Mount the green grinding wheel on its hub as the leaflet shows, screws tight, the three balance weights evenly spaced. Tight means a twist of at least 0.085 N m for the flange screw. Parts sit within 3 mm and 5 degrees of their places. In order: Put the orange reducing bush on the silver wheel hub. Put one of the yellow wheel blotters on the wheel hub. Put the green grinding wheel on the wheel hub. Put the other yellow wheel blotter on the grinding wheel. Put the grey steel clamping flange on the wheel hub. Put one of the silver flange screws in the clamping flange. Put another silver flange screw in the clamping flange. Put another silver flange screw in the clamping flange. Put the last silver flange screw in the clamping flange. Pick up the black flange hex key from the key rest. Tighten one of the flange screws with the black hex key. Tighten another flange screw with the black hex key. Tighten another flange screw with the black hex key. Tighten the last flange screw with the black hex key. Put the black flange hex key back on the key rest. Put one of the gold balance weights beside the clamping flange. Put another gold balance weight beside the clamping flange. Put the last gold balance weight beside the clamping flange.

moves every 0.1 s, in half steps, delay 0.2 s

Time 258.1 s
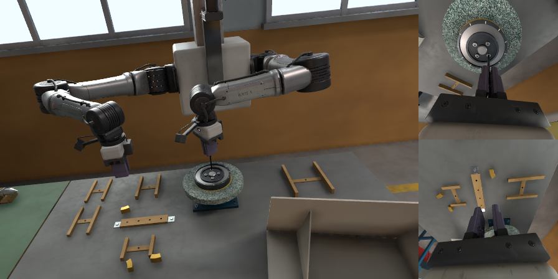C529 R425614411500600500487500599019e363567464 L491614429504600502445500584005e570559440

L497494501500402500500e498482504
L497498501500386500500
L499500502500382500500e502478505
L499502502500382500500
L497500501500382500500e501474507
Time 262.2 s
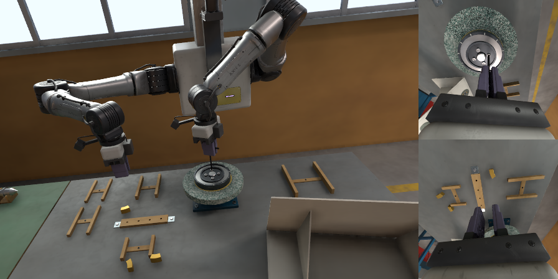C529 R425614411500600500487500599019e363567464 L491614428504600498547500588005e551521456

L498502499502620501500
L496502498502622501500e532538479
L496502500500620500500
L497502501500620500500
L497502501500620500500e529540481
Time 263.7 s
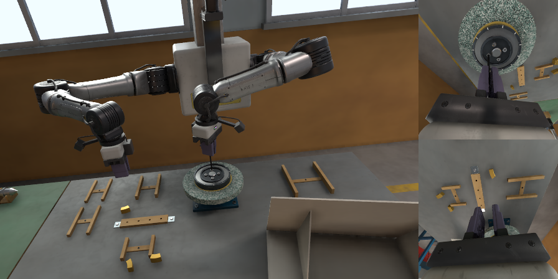C529 R425614411500600500487500599019e363567464 L490614429497600502444500417005e570550443

L502502501500620500500
L503502499502620501500e498520495
L503502499502620501500
L503502499499620502500
L501502498499620502500e497516496
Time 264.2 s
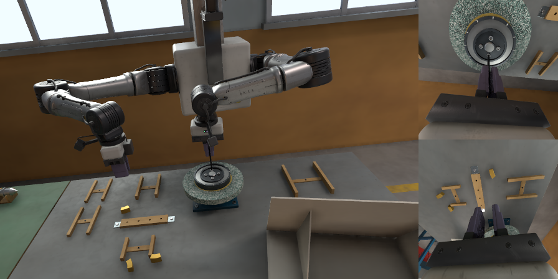C529 R425614411500600500487500599019e363567464 L491614429501600505401500513005e570556441

L501502498500612500500
L501502498500572500500
L500502500500528500500
hold
hold
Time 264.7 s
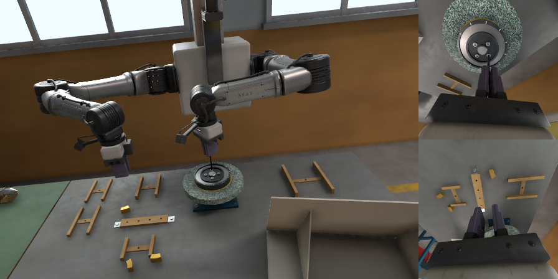C529 R425614411500600500487500599019e363567464 L491614429504600503446500584005e570560440

L498494499500488500500
L498486499500472500500
L497486501499438502500e500478504
L499494502499404502500
L499498502500384500500
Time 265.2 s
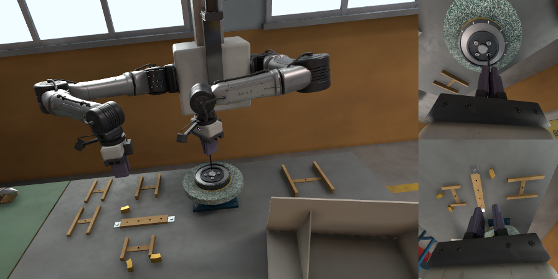C529 R425614411500600500487500599019e363567464 L491612429503600503435500576005e570560440

L499500502500382500500e504482505
L497500501500382500500
L497500501500382500500e501474507
L498500499500382500500
L498500499500382500500e498472508
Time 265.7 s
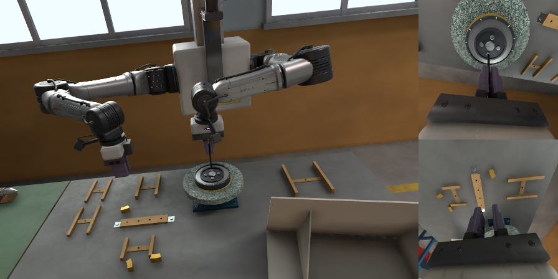C529 R425614411500600500487500599019e363567464 L491612429499600504402500482005e571555442

L498498499500382500500
L497498496500382500500e491468509
L499500497500382500500
L499500497500382500500e490466510
L501500498500380500500
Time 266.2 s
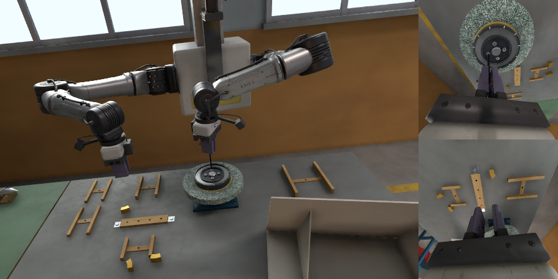C529 R425614411500600500487500599019e363567464 L490612429496600500480500402005e570545444

L499498497500380500500e483460514
L501500498500382500500
L501500498500382500500e477460517
L503500499500382500500
L503498499498382499500e473460519
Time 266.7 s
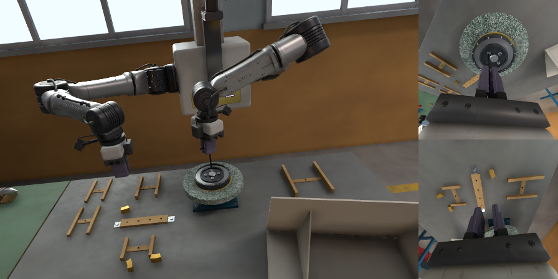C529 R425614411500600500487500599019e363567464 L490612428497600497571500429005e566538447

L503500499500382500500
L503500499500382500500e467460523
L503500499500380500500
L502498501498380499500e463460525
L502498501498382499500
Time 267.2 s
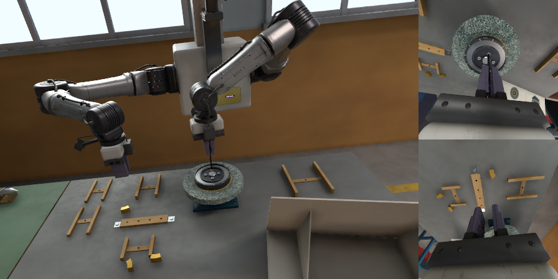C529 R425614411500600500487500599019e363567464 L491612428502600496596499529005e559528452

L502498501499390502500e463466525
L502500501499428502500
L500500500500472500500
L500500500500494500500
hold
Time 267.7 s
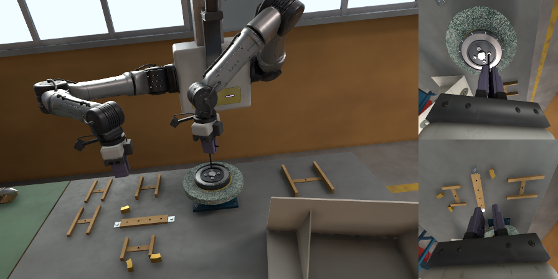C529 R425614411500600500487500599019e363567464 L491612428504600498539500592005e550519458

hold
hold
L501508503
L501514503
L499512502
L500506500
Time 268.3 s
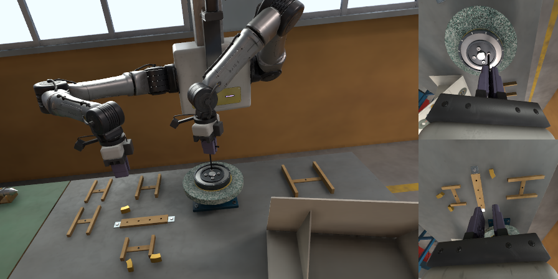C529 R425614411500600500487500599019e363567464 L491614429504600498539500592005e550519458

L500502500501504498500
L500502500500518500500
L500502500500556500500
L498502499502592501500e532528479
L498502499502612501500
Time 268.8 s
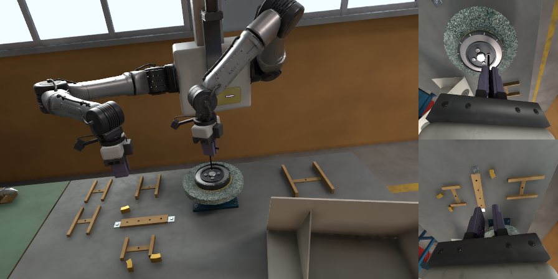C529 R425614411500600500487500599019e363567464 L491614429504600498548500588005e550520457

L498502499502616501500e536536476
L497502501500616500500
L497502501500616500500
L497502501502616501500e530540478
L497502501503616499500
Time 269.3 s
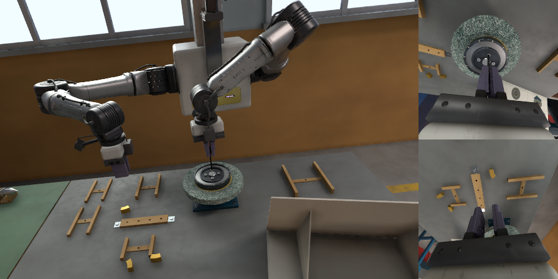C529 R425614411500600500487500599019e363567464 L491614428500600495600499495005e561530450

L496502503502616501500
L498502504502614501500e523540483
L498502504502614501500
L498502504500614500500e516536488
L498502504500614500500
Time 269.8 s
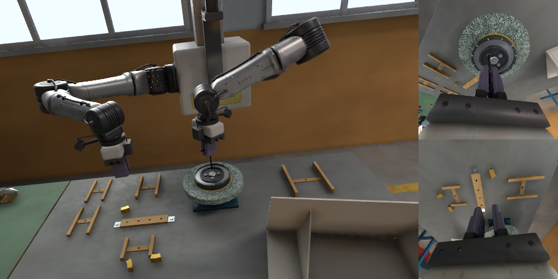C529 R425614411500600500487500599019e363567464 L490614429496600497554500416005e566539446

L501502503502616501500e510532490
L501502503502616501500
L501502503502616501500
L501502503500614500500e503532490
L501502503500614500500
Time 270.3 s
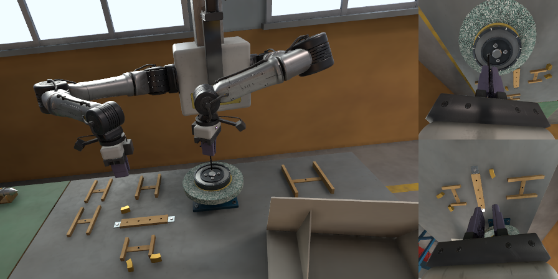C529 R425614411500600500487500599019e363567464 L490614429496600502454500411005e570547444

L501502503502616501500e501524494
L502502501502616501500
L502502501502614501500e498520495
L502502501500610500500
L502502501500586500500
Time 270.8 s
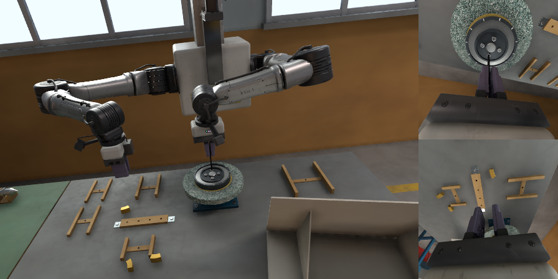C529 R425614411500600500487500599019e363567464 L491614429500600504400500497005e571555442

L500502500502560501500
L500502500502548501500
L500502500500544500500e500502500
L500502500500544500500
L500502500500544500500
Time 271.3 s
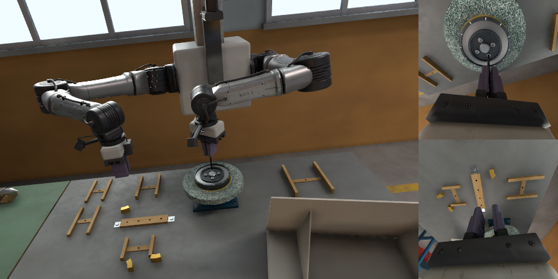C529 R425614411500600500487500599019e363567464 L491614429502600504419500559005e570559441

L500502500500546500500
L500502500500542500500
L499502502500528500500
hold
hold
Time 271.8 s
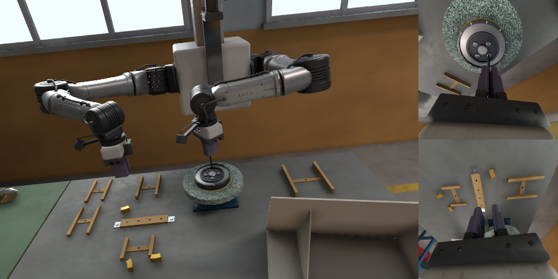C529 R425614411500600500487500599019e363567464 L492614429504600502446500584005e570560440

R511498501501506489503 L499502502502486501500e499492502
R524496502503510479500 L499500502502474501500
R537494500502516467500 L499492502500478500500
R548492499501520457500 L499482502
R553492499499524452500 L500468500
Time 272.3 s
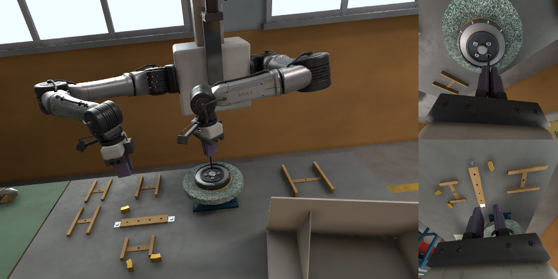C529 R429614411510599501492500600022e363568464 L491614429504600503438500578005e570559441

R556492499499524449500 L496460495504498502500
R555494496497524448500 L477472480514484512500
R554500493494524449500 L453496460527470526500
R545504493493522455500e489514519 L436524446535458540500
R538510494493518464500 L426542439538450551500
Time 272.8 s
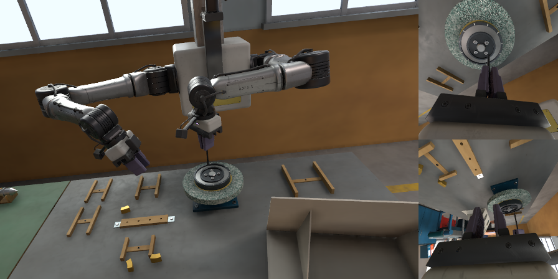C529 R443612410551586493514500599022e359572469 L488607427497599510431491572005e569557441

R532518492495512477500 L424550435535448556500e493602492
R531526494498506487500 L427550434528448557500e496600500
R526524494 L441538442520456547500e495588504
R521520495498500499500 L456528455514468537500e496568507
R512514495 L475518475506482522500
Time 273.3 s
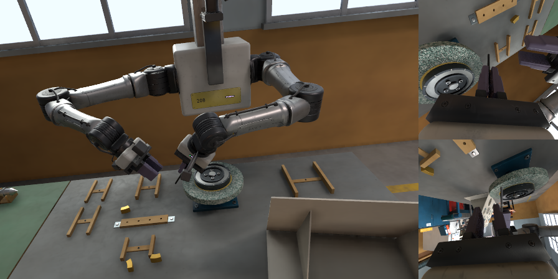C529 R452616408568571483525500597022e359576470 L469618410446580526425440529005e566581438

R505506498 L490508492501492510500
hold
L500500500
R500500500
hold
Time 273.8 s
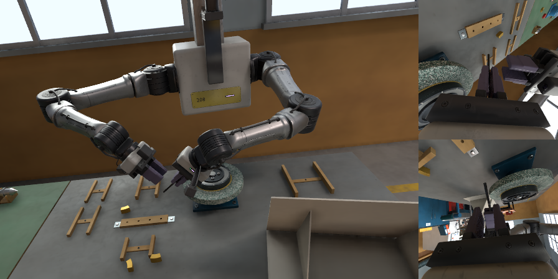C529 R454619408568571482525500597022e360576467 L465621406433570522432429517005e565590439

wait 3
R511514497
R523526496
R525528496
R522524494
R519522495
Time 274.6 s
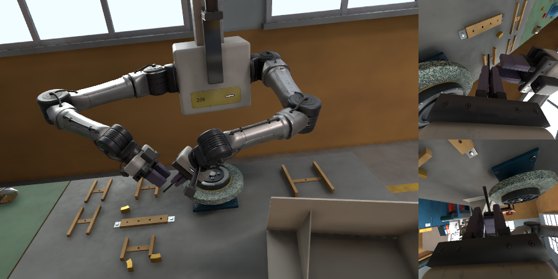C529 R458623407568571482525500597022e362578464 L465621406433571522432429517005e565590439

R518520496
R513512498500502500500
R505504498
hold
R498500499500500500478
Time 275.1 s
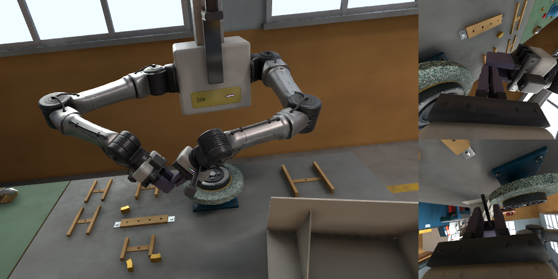C529 R462627406568571482526500597022e364579461 L465621406433570522432429517005e565590439

hold
hold
hold
hold
hold
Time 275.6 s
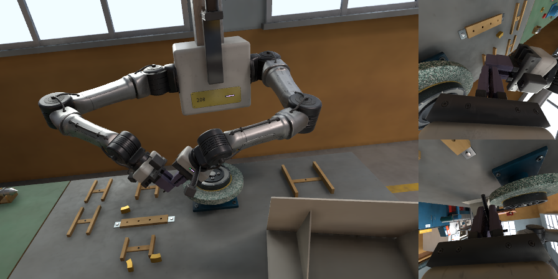C529 R462627406568571482526500597006e365579461 L465621406433570522432429517005e565590439

hold
hold
L500500500500500500514
hold
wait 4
L508490498
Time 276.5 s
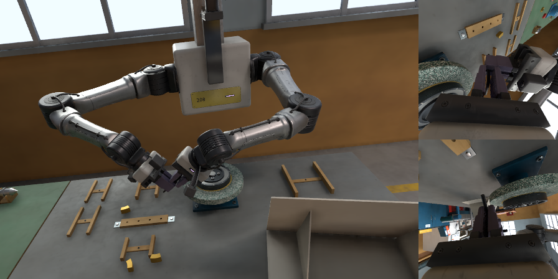C529 R462627406568571482526500597005e365579461 L465621406433570522432429517018e565590439

L524476493
L535464487
L536462488
L525472491
L512486495
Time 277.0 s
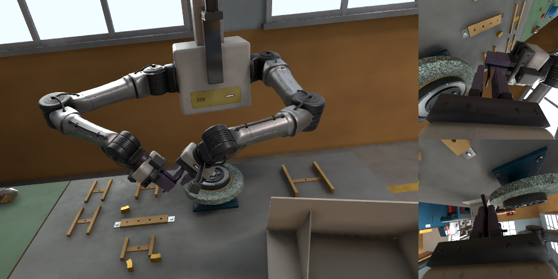C529 R462627406568571482526500597005e365579461 L470615404433570522432429517019e570588439

hold
hold
hold
L496504500496498500503
L492508502495496502500
